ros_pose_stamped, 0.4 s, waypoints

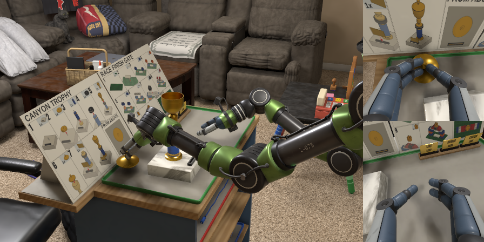R 647 -319 868, 81 -14 -57, -18 -98 0, 22, tips 0 -20 145, 12 19 146, -12 19 146. L 815 -62 876, 66 -11 -74, -17 -99 0, 4, tips 0 13 145, 12 -9 147, -12 -7 146. Base. Camera 132 1164 1614, 34 -84 -41, -93 -37 -1
right_pose: {position: {x: 0.6470, y: -0.3189, z: 0.8682}, orientation: {x: 0.884, y: -0.079, z: 0.459, w: 0.038}}
right_gripper: {position: 0.0218}
right_thumb: {thumb_x: 0.0000, thumb_y: -0.0202, thumb_z: 0.1453}
right_index: {index_x: 0.0115, index_y: 0.0189, index_z: 0.1463}
right_middle: {middle_x: -0.0115, middle_y: 0.0185, middle_z: 0.1463}
left_pose: {position: {x: 0.8155, y: -0.0618, z: 0.8759}, orientation: {x: 0.930, y: -0.078, z: 0.358, w: 0.029}}
left_gripper: {position: 0.0041}
left_thumb: {thumb_x: 0.0000, thumb_y: 0.0133, thumb_z: 0.1445}
left_index: {index_x: 0.0115, index_y: -0.0088, index_z: 0.1466}
left_middle: {middle_x: -0.0115, middle_y: -0.0069, middle_z: 0.1460}
base: {forward: 0.0000, left: 0.0000, turn_left: 0.000}

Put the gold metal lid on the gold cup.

right_pose: {position: {x: 0.6469, y: -0.3188, z: 0.8682}, orientation: {x: 0.884, y: -0.080, z: 0.459, w: 0.038}}
right_gripper: {position: 0.0220}
right_thumb: {thumb_x: 0.0000, thumb_y: -0.0204, thumb_z: 0.1454}
right_index: {index_x: 0.0115, index_y: 0.0189, index_z: 0.1461}
right_middle: {middle_x: -0.0115, middle_y: 0.0189, middle_z: 0.1464}
left_pose: {position: {x: 0.7973, y: -0.0437, z: 1.0338}, orientation: {x: 0.930, y: -0.078, z: 0.358, w: 0.029}}
left_gripper: {position: 0.0000}
left_thumb: {thumb_x: 0.0000, thumb_y: 0.0048, thumb_z: 0.1416}
left_index: {index_x: 0.0115, index_y: 0.0009, index_z: 0.1425}
left_middle: {middle_x: -0.0115, middle_y: -0.0012, middle_z: 0.1441}
base: {forward: -0.0001, left: -0.0001, turn_left: 0.000}
